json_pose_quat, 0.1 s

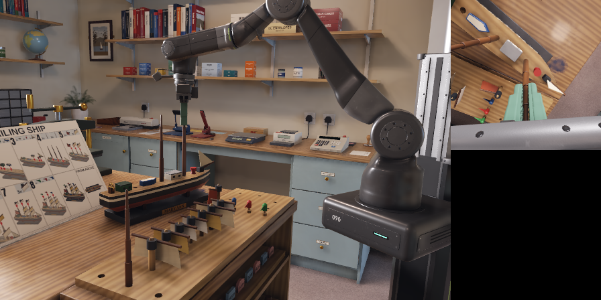R 362 -563 272, 0 0 -100, -48 -88 0, 7. Base. Camera 927 534 403, -55 -82 -18, -83 55 3
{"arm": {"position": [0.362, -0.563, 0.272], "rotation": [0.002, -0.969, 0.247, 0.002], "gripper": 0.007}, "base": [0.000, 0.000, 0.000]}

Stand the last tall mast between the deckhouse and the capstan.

{"arm": {"position": [0.362, -0.562, 0.267], "gripper": 0.000}}
